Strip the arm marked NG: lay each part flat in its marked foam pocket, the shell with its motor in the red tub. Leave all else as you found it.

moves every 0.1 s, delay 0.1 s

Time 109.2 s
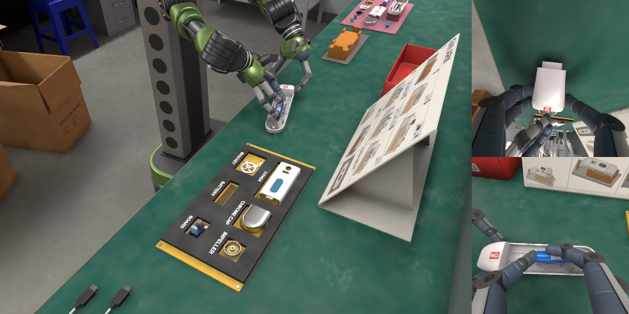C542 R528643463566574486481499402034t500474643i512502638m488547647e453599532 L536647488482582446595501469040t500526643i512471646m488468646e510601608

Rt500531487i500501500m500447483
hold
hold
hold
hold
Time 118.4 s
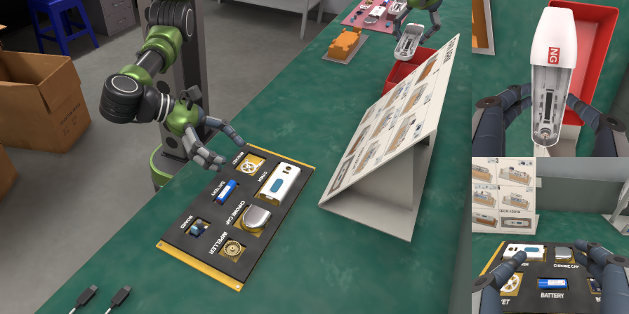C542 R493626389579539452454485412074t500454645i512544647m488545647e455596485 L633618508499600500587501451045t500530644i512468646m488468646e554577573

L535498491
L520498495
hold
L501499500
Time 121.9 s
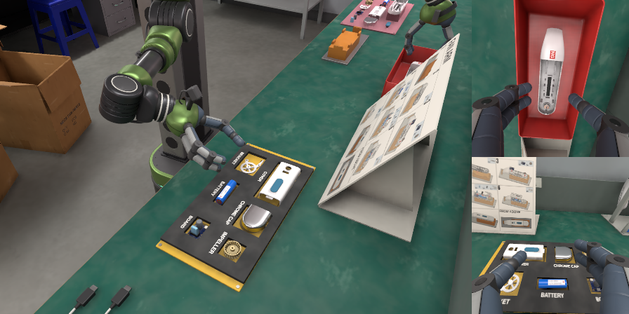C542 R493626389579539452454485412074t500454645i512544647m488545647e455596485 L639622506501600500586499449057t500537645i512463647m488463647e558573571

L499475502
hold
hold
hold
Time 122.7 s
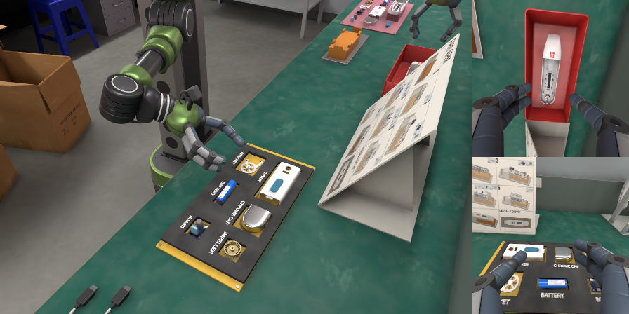C542 R493626389579539452454485412074t500454645i512544647m488545647e455596485 L639614506500600500586500449057t500538645i512463647m488463647e559572571

hold
hold
hold
hold
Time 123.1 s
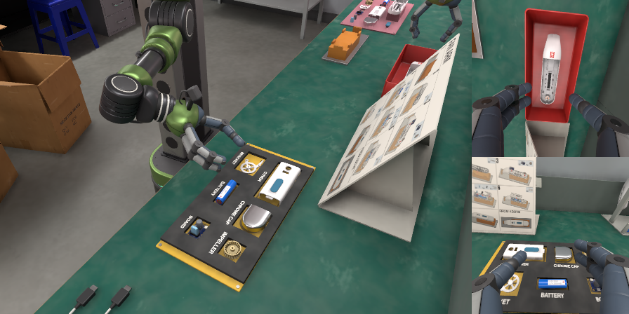C542 R493626389579539452454485412074t500454645i512544647m488545647e455596485 L639614506500600500586500449057t500538645i512463647m488463647e559572571

done
